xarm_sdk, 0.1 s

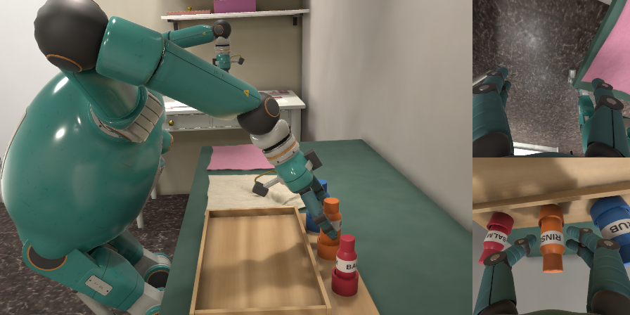R 413 -500 857, 48 -17 -86, 32 95 -1, 48, tips 0 -33 146, 12 32 147, -12 32 146. L 428 421 957, 0 0 -100, 0 -100 0, 126, tips 0 75 145, 12 -74 147, -12 -74 147. Base. Camera 119 -1075 1196, 21 93 -32, 97 -24 -4
right.set_servo_cartesian([413.4, -500.1, 857.1, -179.6, 30.7, 161.7])
right.set_gripper_position(321)
right.move_thumb(0.0, -32.8, 145.7)
right.move_index(11.5, 32.1, 146.8)
right.move_middle(-11.5, 31.7, 146.4)
left.set_servo_cartesian([428.5, 421.2, 957.3, -180.0, 0.0, 0.1])
left.set_gripper_position(850)
left.move_thumb(0.0, 75.1, 145.4)
left.move_index(11.5, -74.1, 146.5)
left.move_middle(-11.5, -74.1, 146.5)
base.move(0.0, 0.0, 0.0)

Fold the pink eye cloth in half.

right.set_servo_cartesian([411.1, -497.8, 867.1, -179.2, 30.3, 162.9])
right.set_gripper_position(391)
right.move_thumb(0.0, -40.8, 145.7)
right.move_index(11.5, 40.1, 146.8)
right.move_middle(-11.5, 39.7, 146.4)
left.set_servo_cartesian([428.5, 421.2, 957.3, -180.0, 0.0, 1.6])
left.set_gripper_position(817)
left.move_thumb(0.0, 67.1, 145.4)
left.move_index(11.5, -65.1, 146.5)
left.move_middle(-11.5, -65.1, 146.5)
base.move(0.1, -0.2, 0.0)
